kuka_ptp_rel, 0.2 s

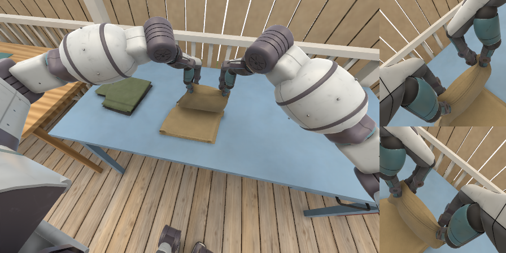R joints 84 27 -59 114 47 -85 42, 674 67 1019, -3 5 -100, 87 49 0, 0, tips 22 47 153, 30 65 155, 7 63 154. L joints 84 61 -61 126 54 -74 53, 646 201 1016, -1 -6 -100, -98 18 0, 0, tips 24 -45 154, 31 -66 156, 5 -59 154. Torso joints 470. Base. Head 22 55. Camera 186 27 1420, 53 21 -82, 37 -93 0

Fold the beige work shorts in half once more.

R: PTP_REL {A1 -0.02, A2 -0.10, A3 -0.04, A4 -0.51, A5 0.07, A6 0.23, A7 -0.27}
L: PTP_REL {A1 -0.03, A2 -0.21, A3 -0.09, A4 -0.49, A5 0.05, A6 0.13, A7 -0.26}
SET_base({forward -34.4, left -6.4, turn_left 0.00})
